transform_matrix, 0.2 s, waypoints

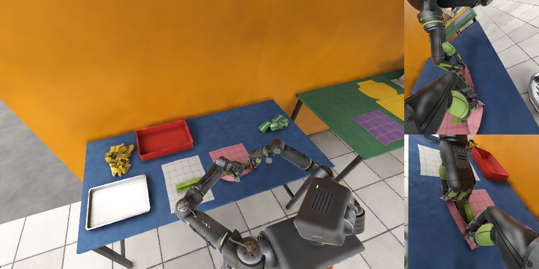R 498 -85 876, -15 3 -99, 71 70 -9, 0, tips 14 41 125, 23 49 125, 6 51 127, -10 43 56, -22 42 51. L 468 37 864, -3 0 -100, -24 97 1, 0, tips 15 -32 123, 21 -45 124, 4 -43 124, -12 -47 121, -28 -88 110. Base. Camera -35 405 1909, 64 -19 -74, -31 -95 -2
right matrix: -0.691 0.706 -0.155 0.498 0.711 0.702 0.029 -0.085 0.129 -0.090 -0.988 0.876; gripper: 0.000; thumb: 0.014 0.041 0.125; index: 0.023 0.049 0.125; middle: 0.006 0.051 0.127; ring: -0.010 0.043 0.056; little: -0.022 0.042 0.051
left matrix: -0.970 -0.242 -0.029 0.468 -0.243 0.970 0.002 0.037 0.028 0.009 -1.000 0.864; gripper: 0.000; thumb: 0.015 -0.032 0.123; index: 0.021 -0.045 0.124; middle: 0.004 -0.043 0.124; ring: -0.012 -0.047 0.121; little: -0.028 -0.088 0.110
base: 0.000 0.000 0.000

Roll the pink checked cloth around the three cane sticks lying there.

right matrix: -0.687 0.704 -0.180 0.504 0.712 0.702 0.027 -0.086 0.146 -0.110 -0.983 0.881; thumb: 0.019 0.072 0.110; index: 0.019 0.034 0.118; middle: 0.005 0.035 0.117; little: -0.021 0.041 0.051
left matrix: -0.974 -0.223 -0.051 0.479 -0.223 0.975 0.001 0.038 0.049 0.012 -0.999 0.872; thumb: 0.018 -0.055 0.115; index: 0.019 -0.033 0.117; middle: 0.005 -0.039 0.121; ring: -0.013 -0.048 0.121; little: -0.028 -0.089 0.109
